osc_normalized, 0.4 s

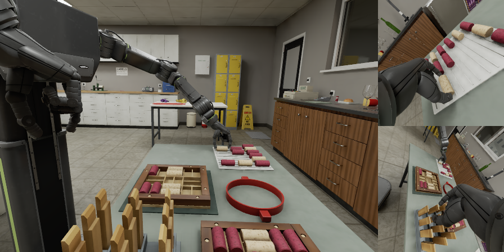R 452 -300 243, 0 0 -100, 34 94 0, 15, tips 12 20 104, 13 60 105, 5 36 62, -9 34 55, -18 32 50. L 572 363 32, 0 0 -100, -95 -32 0, 31, tips 13 -9 105, 13 -69 105, 6 -37 62, -8 -34 55, -18 -33 50. Base. Camera 709 -477 301, -33 92 -21, 94 34 2

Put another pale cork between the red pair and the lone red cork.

[0.000, 0.000, 0.000, 0.000, 0.000, 0.000, 0.62, 0.000, 0.000, 0.000, 0.000, 0.000, 0.000, 0.000, 0.000, 0.000, 0.000, 0.000, 0.000, 0.000, 0.000, 0.000, -0.074, -0.226, 0.290, 0.000, 0.000, 0.000, 0.65, 0.000, -0.083, -0.015, 0.006, 0.082, -0.015, 0.000, 0.000, -0.027, 0.000, -0.002, -0.017, 0.003, -0.004, -0.014, 0.000, 0.000, 0.000]
